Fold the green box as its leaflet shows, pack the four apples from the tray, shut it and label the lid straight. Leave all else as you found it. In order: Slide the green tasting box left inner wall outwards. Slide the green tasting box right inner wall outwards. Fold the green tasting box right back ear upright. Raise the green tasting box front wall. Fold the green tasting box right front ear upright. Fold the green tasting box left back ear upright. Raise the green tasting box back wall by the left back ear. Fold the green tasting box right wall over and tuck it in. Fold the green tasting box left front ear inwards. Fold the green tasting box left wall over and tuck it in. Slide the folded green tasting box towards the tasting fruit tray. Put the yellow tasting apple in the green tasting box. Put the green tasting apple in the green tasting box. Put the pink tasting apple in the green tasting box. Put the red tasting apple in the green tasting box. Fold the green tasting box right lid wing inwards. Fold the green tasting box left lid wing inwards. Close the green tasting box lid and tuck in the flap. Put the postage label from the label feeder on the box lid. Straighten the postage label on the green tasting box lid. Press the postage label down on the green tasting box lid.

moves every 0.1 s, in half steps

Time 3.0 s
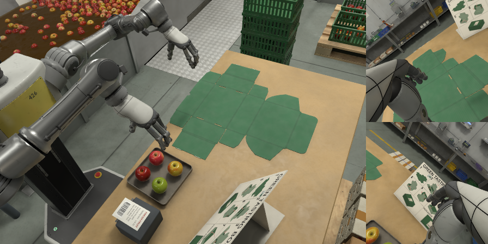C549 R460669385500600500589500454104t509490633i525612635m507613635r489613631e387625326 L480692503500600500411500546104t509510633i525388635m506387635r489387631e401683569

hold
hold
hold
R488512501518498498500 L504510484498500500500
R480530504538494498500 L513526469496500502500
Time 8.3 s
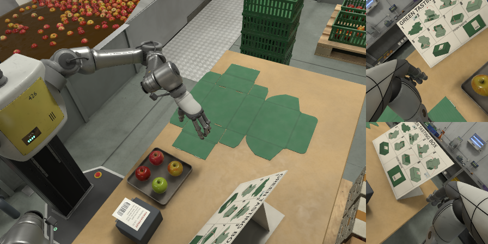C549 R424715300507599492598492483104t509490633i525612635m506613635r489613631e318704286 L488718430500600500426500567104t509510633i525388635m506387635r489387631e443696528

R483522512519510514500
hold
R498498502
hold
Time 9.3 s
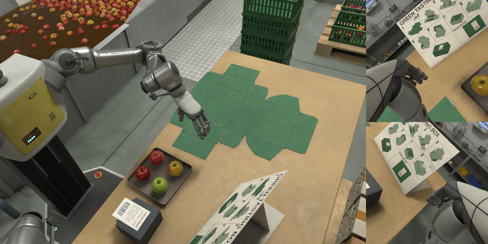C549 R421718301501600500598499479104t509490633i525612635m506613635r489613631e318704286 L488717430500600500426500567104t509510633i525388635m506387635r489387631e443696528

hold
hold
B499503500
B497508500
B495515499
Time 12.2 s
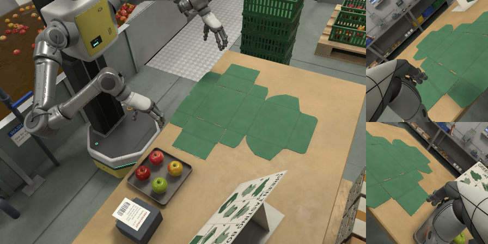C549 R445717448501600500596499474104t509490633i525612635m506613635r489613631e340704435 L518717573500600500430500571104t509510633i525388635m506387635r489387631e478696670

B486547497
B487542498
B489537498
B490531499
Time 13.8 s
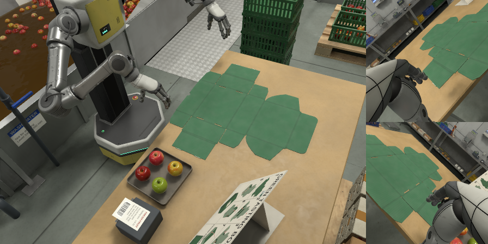C549 R450718471501600500596499473104t509490633i525612635m506613635r489613631e345704462 L524717596500600500430500572104t509510633i525388635m506387635r489387631e486696696

R535512475500502502500 L525512466502498500500
R558522460 L546522442502496502500
R576530447502504502500 L558528425502494502500
R582532442502504502500 L563530416502494502500
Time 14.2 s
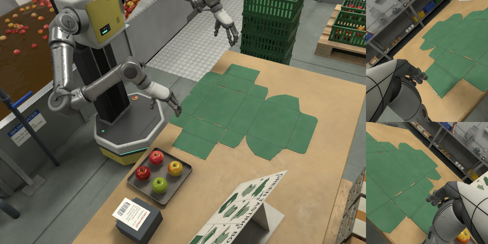C549 R463723462498600502596502471104t509490633i525612635m506613635r489613631e355705463 L534723583498600502428497570104t509510633i525388635m506387635r489387631e491699683

R584530442500504502500 L565530416
R582528442498504502500 L564530418500496500500
R584530442498504502500 L564530420502494500500
R584530442500504502500 L564530418502494500500
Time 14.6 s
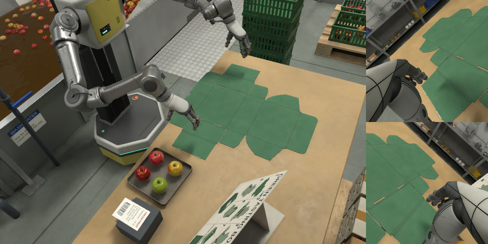C549 R481730449495600502595505468104t509490633i525612635m506613635r489613631e372703466 L548730565495600504426494567104t509510633i525388635m506387635r489387631e495700661

R584532444500504502500 L562532418500494500500
R580536446498504502500 L560536422500494498500
R571544453 L555542431500496498500
R552562465 L543560450500498498500
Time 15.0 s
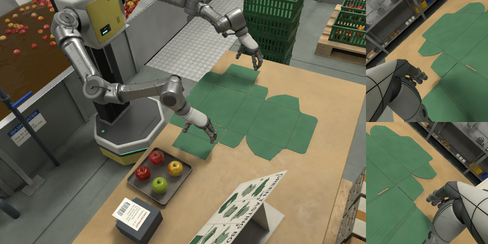C549 R497739438493600503594508467104t509490633i525612635m506613635r489613631e392698473 L561738549494600505424492565104t509510633i525388635m506387635r489387631e495698639

R532578479498502498500 L531576471
R515570491 L517572488
R506550499 L508554497
R500532502 L500536502
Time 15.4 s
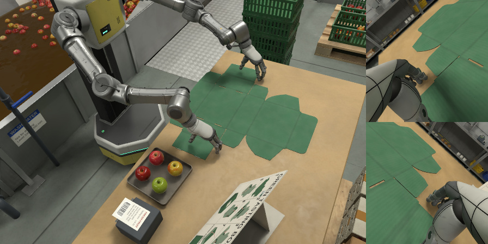C549 R500752436493600503594507466104t509490633i525612635m506613635r489613631e399700479 L564752546494600505424492565104t509510633i525388635m506387635r489387631e492701630

R498522502 L498522504
L498510504
hold
hold
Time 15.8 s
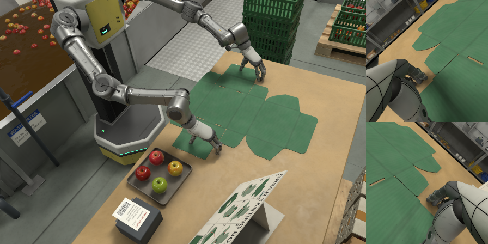C549 R500753436495600502594506466104t509490633i525612635m507612635r489613631e399701480 L564753547496600504424494565104t509510633i525388635m507387635r489387631e492703630

R483504510 L483504510
R466502523 L468502521e503512534
R452502541502502502500 L460500536
R446500555502504502500 L461500550502502504500m500504501
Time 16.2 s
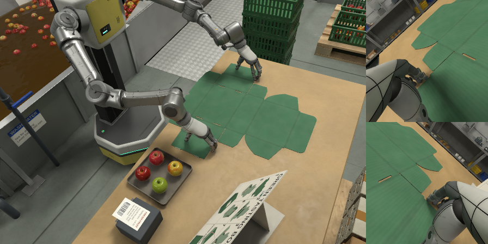C549 R494754441495600501594505465104t509490633i525613635m506615635r489613631e391707477 L559753551496600504424494565104t509510633i525387635m506385635r489387631e492706638

R445500565m500496501e439536486 L462500559502504504500m500504501
R445500571502504504500e443530488 L462502563502504502500
R445500573502504504500 L461502565502504502500m500503501
R445502573502504502500 L463502565500504502500
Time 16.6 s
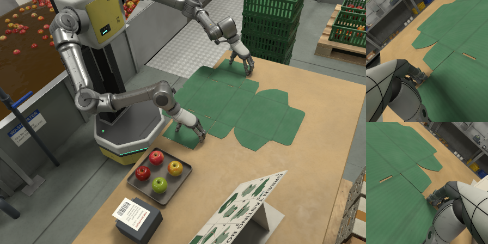C549 R483753455495600501592505462104t509490633i525613635m506612635r489613631e376714474 L551753563496600504426494567104t509510633i525387635m507387635r489387631e491710654

R447502571504504502500i500498501 L464502563502504504500
R447502569504504502500m501499501 L462502561502504504500
R449502567 L464502559502504504500i500502501
R451502564502502504500 L466502555502504502500
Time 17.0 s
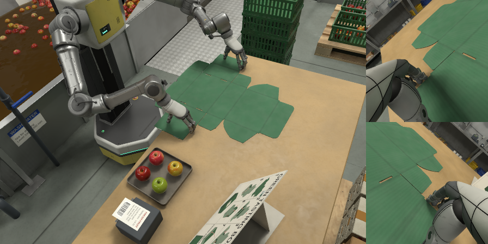C549 R473753469495600502591505460104t509490633i524611635m507613636r489613631e366721474 L544753575496600504428494569104t509510633i525388635m507387636r489387631e489712668

R463502551502502504500m500498500 L474502544
R474502536502502502500i501501500 L481502532
R486498517 L490496517
R493490507 L497488508
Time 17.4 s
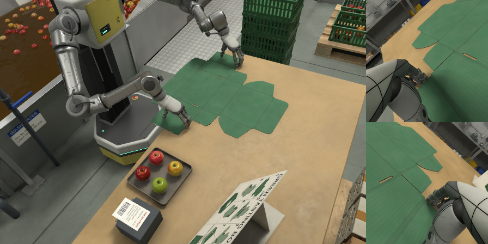C549 R468753475495600502591506458104t509490633i525612635m507612636r489613631e362724475 L541753580496600505429494570104t509510633i525389635m507389636r489387631e487712675

R496470502m500500499 L498470502i500499500m500500499e512478497
R496450502m500501500 L496452502m500499499
R494432503 L494434503
R494428503m500501500 L493428505m500499500
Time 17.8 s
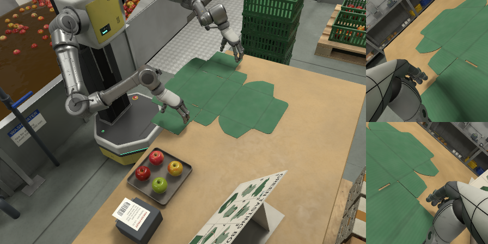C549 R468742476494600502591506459104t509490633i525612635m507612636r489613631e364720473 L540743581495600505429493570104t509510633i525388635m507388635r489387631e489707676

R496450504 L496448504
hold
R498498500
hold
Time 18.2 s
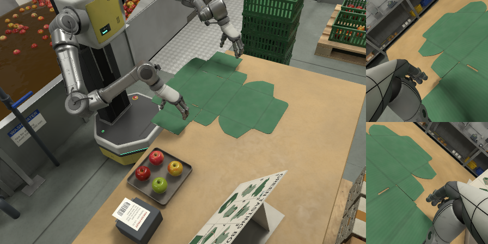C549 R468738476494600503591506459104t509490633i525612635m507613635r489613631e365717472 L540738581495600505429493570104t509510633i525388635m507388635r489387631e490704676

R498496500500498500500 L494498497500502500500
R504490502501488492500 L479500488500510500500
R512484501500476484500 L459502472498518498500
R514482499500470478500 L434506453496526496500
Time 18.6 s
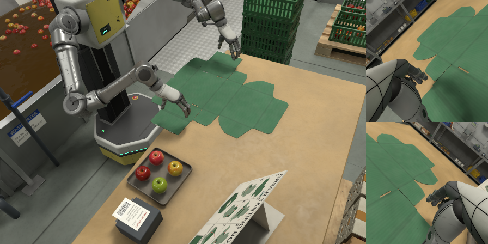C549 R470736476501600502595500470104t509490633i525612635m507613635r489613631e363717471 L535739577497600505435494576104t509510633i525388635m507388635r489387631e490705676

R514480501500470476500 L414508439496534496500
R514480501500470478500 L406508434496540496500
R514480499500470478500 L406508432496540496500
R516480500500470478500 L408508433496536496500
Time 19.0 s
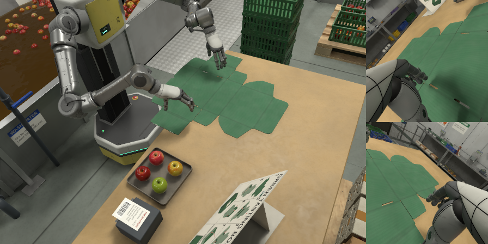C549 R474732476516599504598484491104t509490633i525612635m507613635r489613631e358717470 L516741563501600503458498591104t509510633i525388635m507388635r489387631e490709670

R516482502500470478500 L415510429496530498500
R514480501500470478500 L431512421496512502500
R514482499502470478500 L454518415496492504500
R516484498502472476500 L475538431498484504500
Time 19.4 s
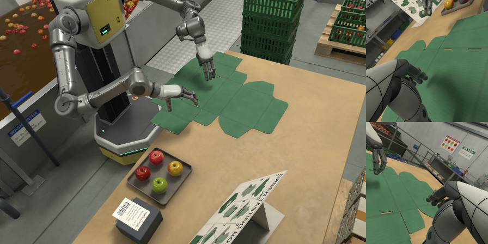C549 R478729476530595510594469513104t509490633i525612635m507613635r489613631e356715469 L503745546501600500463500593104t509510633i525388635m507388635r489387631e488715657

R520484496503474474500 L486558454500484502500
R523488494503476474500 L494554479
R525488492505480472500 L498538496496496498500
R529492489507484471500 L497516506489500487500
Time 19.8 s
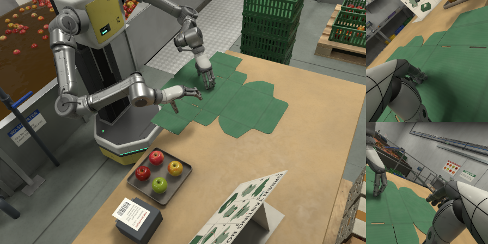C549 R484726474546587518583451526104t509490633i525612635m507613635r489613631e356715469 L502754541502600499457502590104t509510633i525388635m507388635r489387631e484721651

R532498485509488471500 L493506509484500476500
R536502481509490469500 L493502509481500472500m500499500
R538504478511494467500 L493504509477500470500
R541506476512496465500 L493504509477500470500e460544536
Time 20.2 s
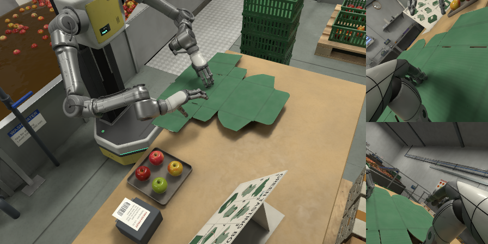C549 R492726470563573528568431526104t509490633i525612635m507613635r489613631e362720473 L502753542522596485460523589104t509511633i525388635m507387635r489387631e478729657

R541510476514498465500 L493506509479500470500e461542532
R538520480511498469500 L495506508486500481500
R534532483511498475500
R525554492506498482500 Lt500499501m500501501
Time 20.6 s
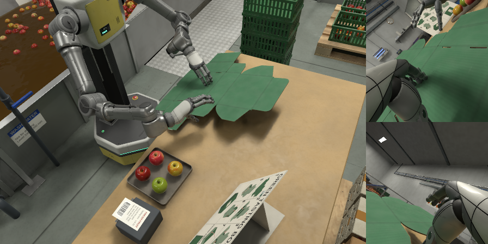C549 R500731466576555535551417521104t509490633i525612635m507613635r489613631e374727482 L501753542533592478463534587104t509511633i525388635m507386635r489387631e473734661

R518570504503500492500
R516560518 Lt500498501m500501501
R519536530
R523516536498500500500 Lm500501500
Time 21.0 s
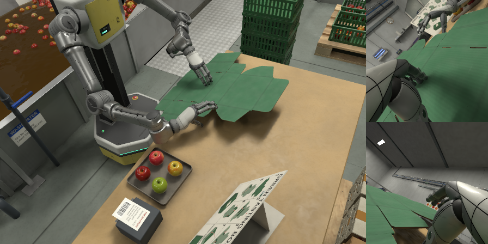C549 R504742470577553535549415520104t509490633i525612635m507613635r489613631e380730488 L501753542533592478463534587104t509511633i525388635m506387636r489387631e473734661

R525504537e515500512
R516500526 Lm500502500
R505500511 Lt500497501
Rt500498499
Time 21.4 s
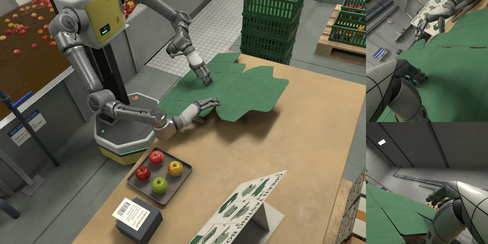C549 R507742474577554535549416521104t509492634i525612635m507613635r489613631e382731490 L501753542533592478463534587104t509511633i525388635m506387635r489387631e473734661

R500500502 Lm500502500
R498494504t500497499
R487460509 L504508502m500502500
R476424516
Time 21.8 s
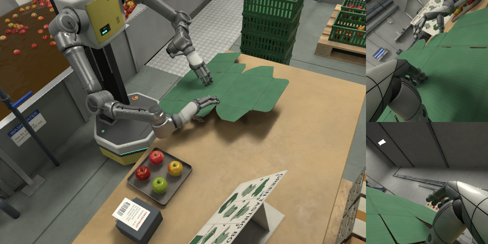C549 R506737475577554535549416521104t509489632i525612635m507613635r489613631e380731489 L501753542533592478463534587104t509511633i525388635m507388635r489387631e473734661

R475410526500500500500
R486422535500500502500t500501501
R504442541498500504500t500502501e488482477 L506510503501500506500t501496501
R518464542497500506500 L506510501507500513500
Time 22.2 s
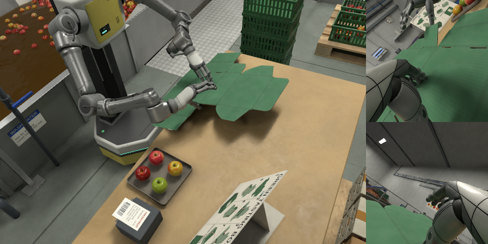C549 R504723482576556534551417522104t509488633i525612635m507613635r489613631e373730484 L501753542530593479463532587104t509511633i525388635m506387635r489387631e474734661

R530488541495500510500t500503501 L508510501512500519500
R540508540495500512500 L510510499516500524500m500502501
R546524541493500513500 L510510499518500526500
R550534539490500515500 L510510499518500526500t501495501
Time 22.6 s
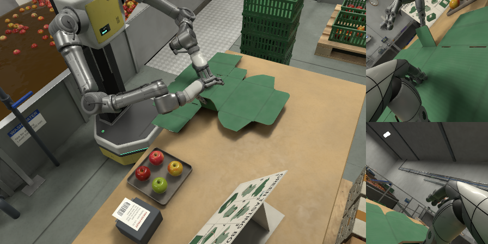C549 R512726489570564532558423525104t509490633i525612635m507613635r489613631e378726483 L502754541514599491459514590104t509511633i525388635m506387635r489387631e480727656

R546538539490500517500 L508510499517500528500
R542538540492502517500 L508510501516500526500
R536536540492502517500 L504508502511500515500t501494502
R530532537492500515500
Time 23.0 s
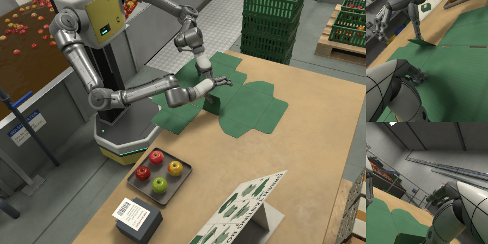C549 R521734497562574528568432530104t509491633i525612635m507613635r489613631e387723485 L502754541501600500458501591103t509507634i525388635m507387635r489387631e485721651

R525534533492500515500t500501500 Lt500501500m500502502
R523534528492500515500 Lt500503499
R520538524492502515500 Lt499504499
R518536520493502513500 Lt499504499
